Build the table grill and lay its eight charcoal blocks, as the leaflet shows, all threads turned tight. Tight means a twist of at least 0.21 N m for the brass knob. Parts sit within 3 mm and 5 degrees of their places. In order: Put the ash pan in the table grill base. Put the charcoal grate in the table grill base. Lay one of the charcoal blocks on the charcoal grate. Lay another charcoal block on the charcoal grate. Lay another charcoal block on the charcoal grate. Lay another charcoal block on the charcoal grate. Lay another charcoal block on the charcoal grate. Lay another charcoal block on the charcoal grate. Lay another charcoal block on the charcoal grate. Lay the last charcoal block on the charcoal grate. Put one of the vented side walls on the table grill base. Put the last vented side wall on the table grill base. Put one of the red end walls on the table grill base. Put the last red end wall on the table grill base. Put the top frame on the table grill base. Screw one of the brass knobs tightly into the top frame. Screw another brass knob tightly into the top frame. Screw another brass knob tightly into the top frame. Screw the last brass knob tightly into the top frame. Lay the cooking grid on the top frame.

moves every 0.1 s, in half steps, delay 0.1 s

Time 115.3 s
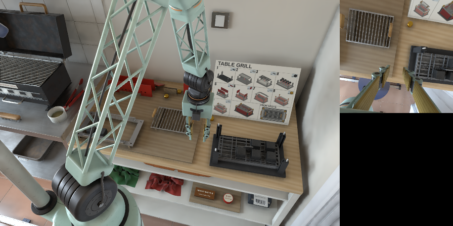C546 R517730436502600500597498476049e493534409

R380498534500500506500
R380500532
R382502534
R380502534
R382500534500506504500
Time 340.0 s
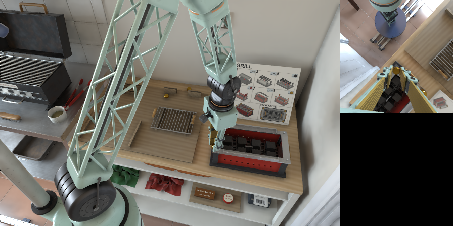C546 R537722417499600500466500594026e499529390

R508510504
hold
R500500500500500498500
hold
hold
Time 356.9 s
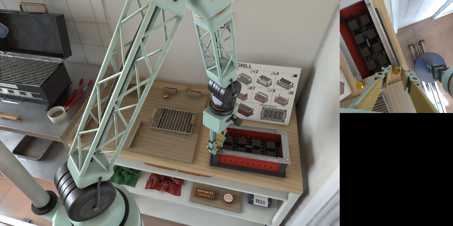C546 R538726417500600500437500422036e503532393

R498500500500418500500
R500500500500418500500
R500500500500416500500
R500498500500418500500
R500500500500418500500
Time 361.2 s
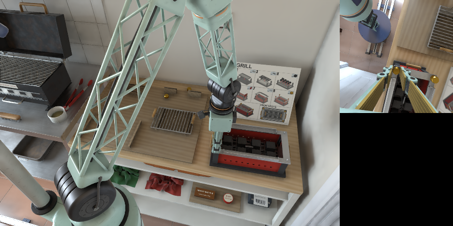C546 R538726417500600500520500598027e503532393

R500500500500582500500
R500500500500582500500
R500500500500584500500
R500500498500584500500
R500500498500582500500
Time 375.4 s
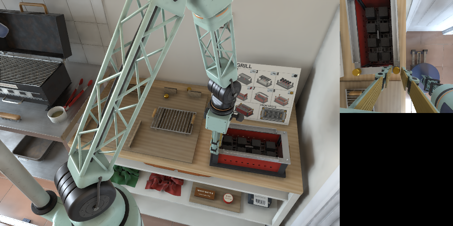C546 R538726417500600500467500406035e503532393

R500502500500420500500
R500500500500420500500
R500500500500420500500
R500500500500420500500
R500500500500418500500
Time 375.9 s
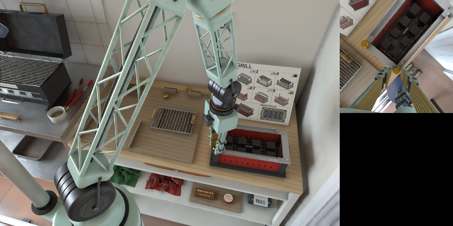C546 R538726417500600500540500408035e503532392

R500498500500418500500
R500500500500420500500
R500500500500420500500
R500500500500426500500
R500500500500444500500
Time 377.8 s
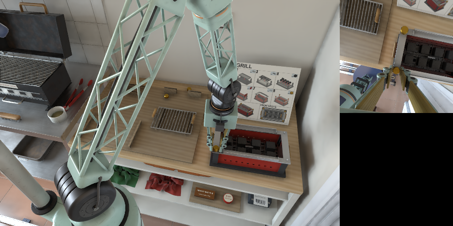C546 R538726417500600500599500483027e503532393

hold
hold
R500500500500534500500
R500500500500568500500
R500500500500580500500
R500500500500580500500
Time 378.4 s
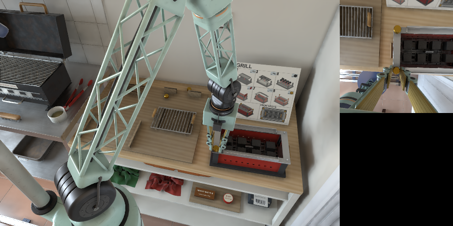C546 R538726417500600500591500460027e503532393

R500500500500580500500
R500500500500580500500
R500500500500580500500
R500500500500580500500
R500500500500580500500
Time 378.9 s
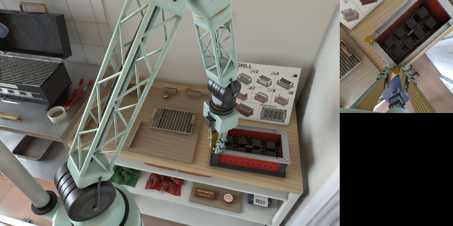C546 R538726417500600500539500408027e503532393

R500500500500580500500
R500500500500580500500
R500500500500580500500
R500500500500580500500
R500500500500582500500
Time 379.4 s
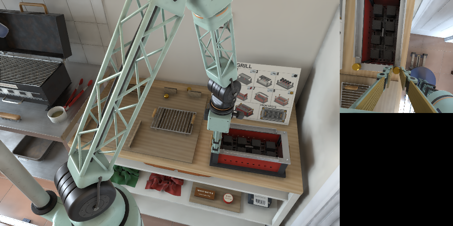C546 R538726417500600500466500406027e503532393

R500500500500576500500
R500500500500570500500
R500500500500566500500
R500500500500566500500
R500500500500566500500
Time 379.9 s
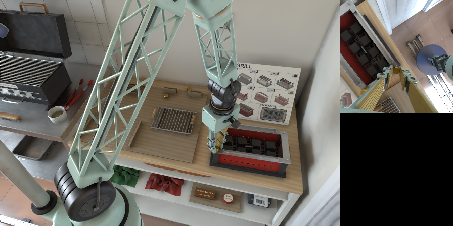C546 R538726417500600500414500449027e503532393

R500500500500566500500
R500500500500566500500
R500500500500566500500
R500500500500566500500
R500500500500568500510
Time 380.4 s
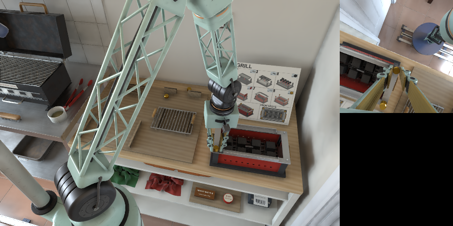C546 R538726417500600500400500507027e503532393

R500500500500552500500
hold
R500500500500506500500
hold
hold
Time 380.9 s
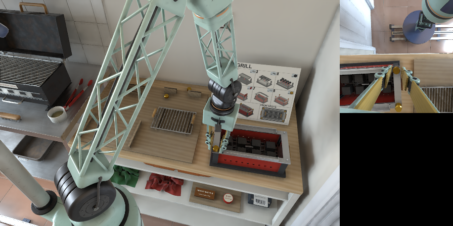C546 R538726417500600500409500541037e503532393

R498484500
R498470504500498500500
R490468520500490500500
R483478538500478500503
R473486558500460500500
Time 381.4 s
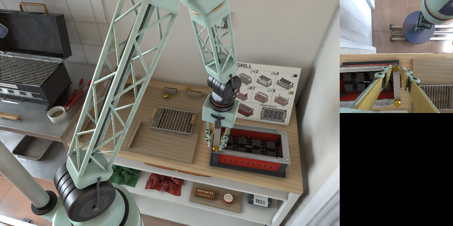C546 R538721419500600500408500539037e499529391

R467488570500446500500
R465492580500438500500
R463494579502434502500
R463498577502432502500
R465500578502432502500
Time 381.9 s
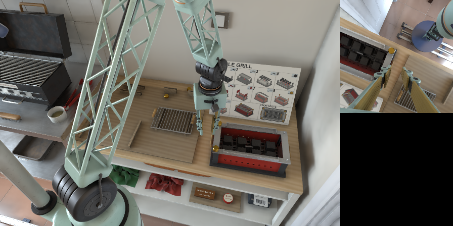C546 R529718437501600499400501491040e490529401

R463500577502434502500
R465500578504434504500
R465500578504434504500
R465502578504434502500
R463504577504432502500
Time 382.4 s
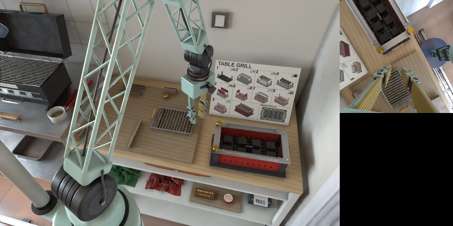C546 R520718458501600499425500434040e483531412

R465504576504432502500
R465506576502434502500
R463506577502434502500
R465508578502434502500
R465508578504434502500
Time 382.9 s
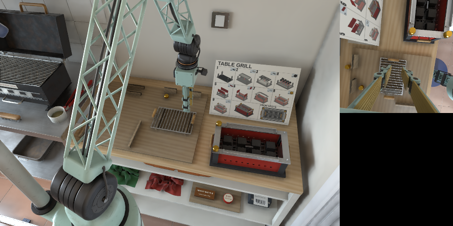C546 R510720478501600498478498402040e477536424

R465508578504434502500
R465510578504434502500
R465512578504434502500
R463516577502434502500
R463518579502434502500
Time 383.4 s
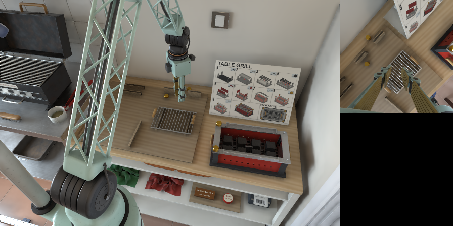C546 R500722499501600499539499408040e471542436

R463518581504434502500
R463522581504434502500
R461526583504434500500
R461536587504434500500
R461544585504438502500
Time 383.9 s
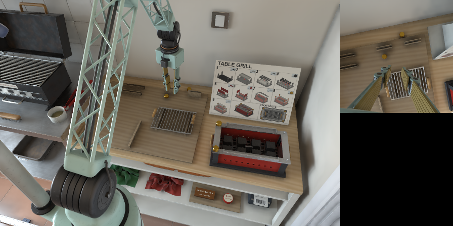C546 R490727520500600498585499448040e465552450

R467556574504454502500
R475562556504472500500
R486556532
R494546514506498500500
R500532502
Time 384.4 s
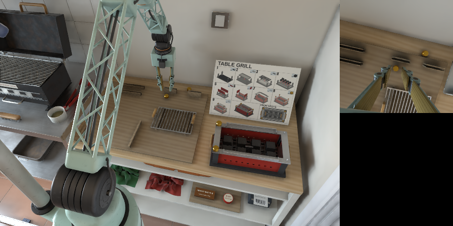C546 R482741537500600498598499483040e462567465

R502520498
R502508498
hold
hold
R498512488
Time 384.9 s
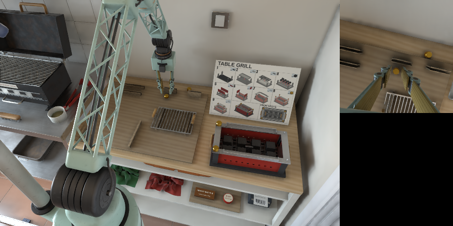C546 R482746537500600500598500482040e462569466

R498522478
R498526482
R498524494
R500520500
R500516500
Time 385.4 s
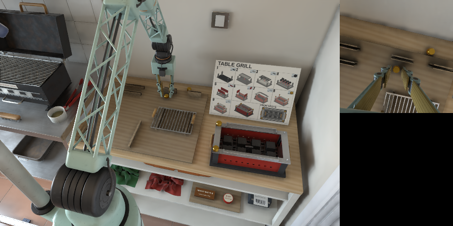C546 R481751534500600500598500482040e463570467

hold
hold
hold
R500500500500500500460
hold
hold
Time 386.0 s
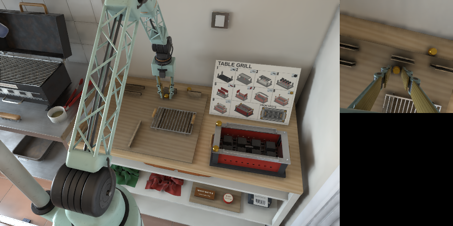C546 R481753534500600500598500482040e463572468

hold
hold
hold
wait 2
R500474500
R504444498
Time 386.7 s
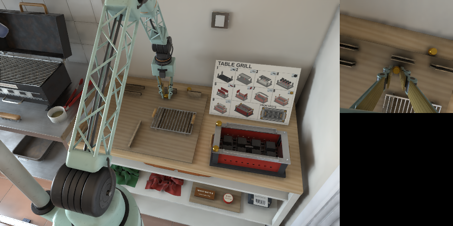C546 R481753534500600500598500482026e463572468

R520416484500494500500
R540410471498488500500
R563414453498478502500
R579426441498470502500
R591444433498464502500
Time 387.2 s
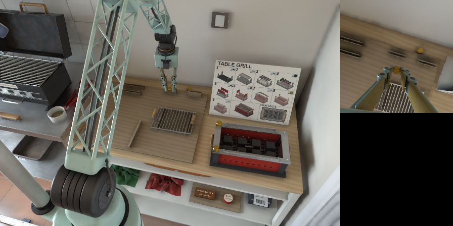C546 R489733529501600501600500491026e466558456

R595452427496460500500
R599460425496456498500
R599466427496456498500
R601474425496456498500
R601476423496454498500
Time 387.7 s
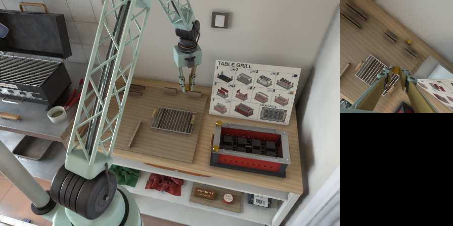C546 R514720510499600502596501529026e479548439

R601480423498454496500
R603482423498454496500
R603486425498454498500
R603488425496454498500
R603492423498454496500
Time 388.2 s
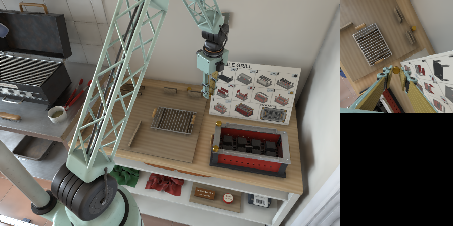C546 R541715490499600501575500566026e493544425

R603494423498454496500
R603496423498456496500
R603496423498456498500
R603498423498456496500
R603500423498454496500
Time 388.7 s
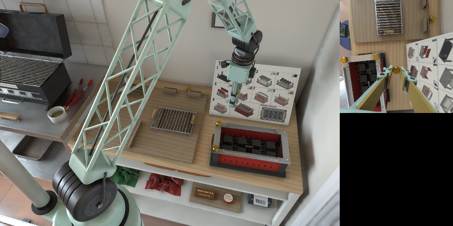C546 R568713470498600501541500591026e508545413

R603504423498456496500
R603506423498456496500
R601510423498458496500
R599514427498462496500
R589516435498468496500
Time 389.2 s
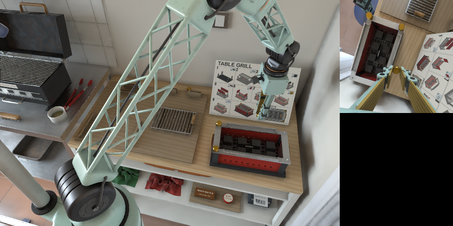C546 R596714450498600501501499600026e523550402

R575520445498474496500
R557520459498484496500
R538520471498492496500
R522518484
R510512494
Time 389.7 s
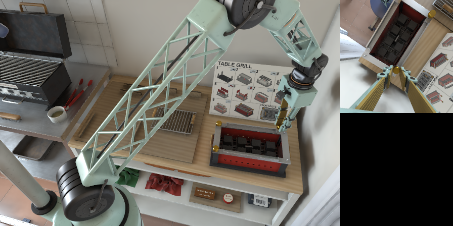C546 R614718437499600500480499598026e535557396

R504508498
R500504500
hold
hold
hold
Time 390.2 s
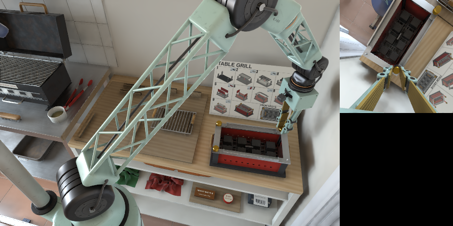C546 R615720436500600500480500598026e536558396

hold
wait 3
R512504502
R522508504
R524512504
R520512504502500500500
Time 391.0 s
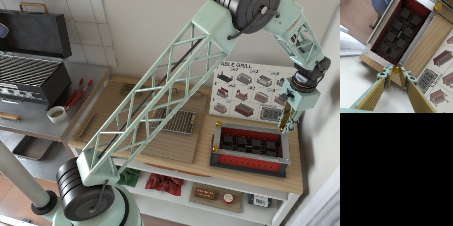C546 R618721437499600500480500598026e537559396

R514508502
R508508502
hold
hold
hold
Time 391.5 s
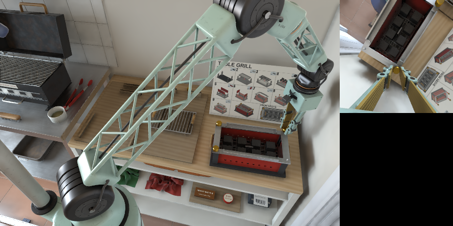C546 R620723437500600501480499598026e540562397

R500502500
R500504500
R500506500
R500506500
R500506500
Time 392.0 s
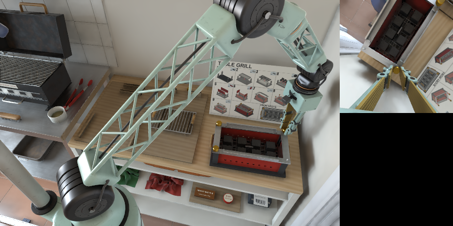C546 R620724437500600501480499598026e540563397

R500506500
R500506500
R500506500
R500506500
R500506500
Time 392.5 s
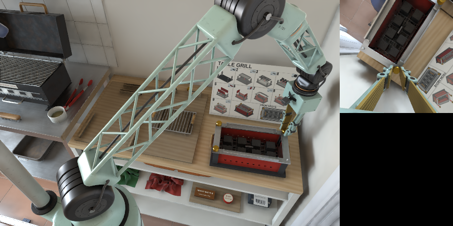C546 R620726437500600501480499598026e541564397

R500500500
hold
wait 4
R500500500500534500500
R500500500500568500500
R500500500500582500500
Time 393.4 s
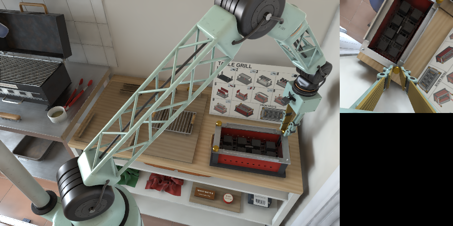C546 R620726437500600500489500599026e541564397

R500500500500582500500
R500500500500584500500
R500500500500584500500
R500500500500582500500
R498500500500582500500
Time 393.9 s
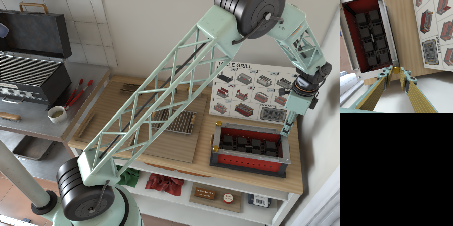C546 R620726437500600500562500578026e541563397

R498500500500584500500
R498500500500582500500
R498500500500582502500
R498500500502582502500
R498500500502584500500
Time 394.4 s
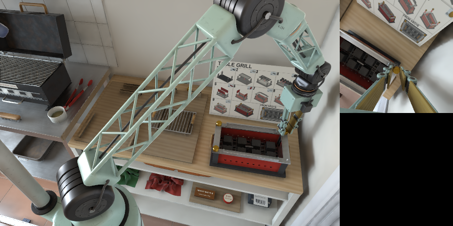C546 R620726437500600500599500513026e541563397

R498500500500584500500
R498500500498582502500
R498500500500582502500
R498500502502582500500
R498500502502582500500
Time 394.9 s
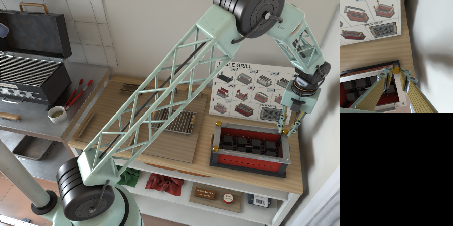C546 R620726437500600500580500440026e540563397

R498500502500584502500
R500500502500582502500
R500500502500582500500
R500500502502584500500
R500500502500584500500
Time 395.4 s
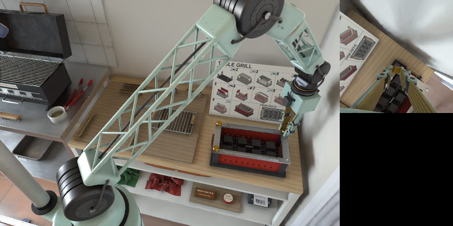C546 R619726437500600500515500401026e540563397

R500500502500582500500
R500500502502582500500
R500500502502582500500
R500500502502582500500
R500500502500582500500
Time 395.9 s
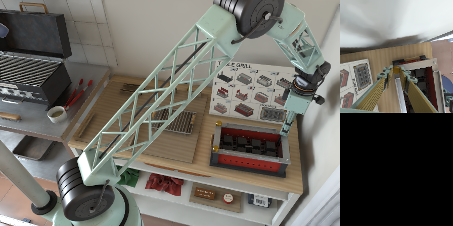C546 R620726437500600500441500419026e541563398

R500500500500582500500
R500500500502582500500
R500500500502584500500
R500500500500584500500
R500500500500582500500
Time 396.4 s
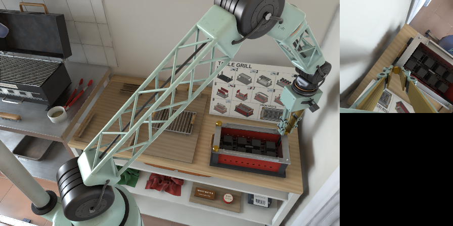C546 R620726437500600500401500483026e541564397

R500500500500582500500
R500500500500582500500
R500500500500582500500
R500500500500570500500
R500500500500550500510
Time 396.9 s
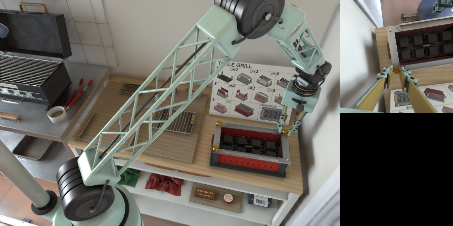C546 R620726437500600500417500556026e541564397

R500500500500528500509
R500500500500512500500
hold
hold
R500500500500476500500
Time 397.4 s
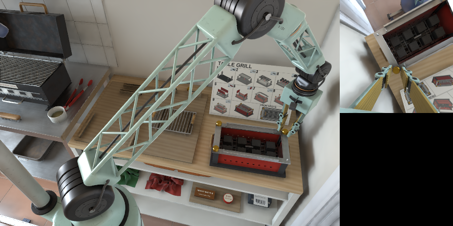C546 R620726437500600500435500576035e541564398

R500500500500444500500
R498500500500424500500
R498500500500418500500
R498500500500416500500
R500500500500416500500
